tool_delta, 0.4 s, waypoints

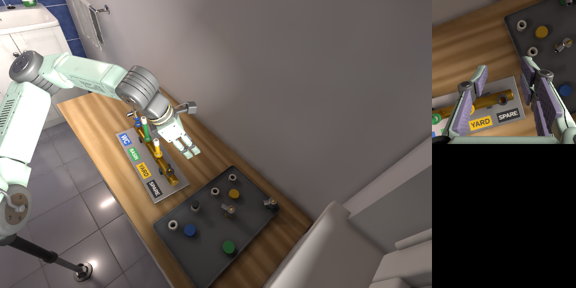R -34 493 418, 43 89 16, 35 0 -94, 48. Base. Camera 688, 8 75 65, 99 -10 0

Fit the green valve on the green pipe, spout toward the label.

R584591585493501512500 B500500500
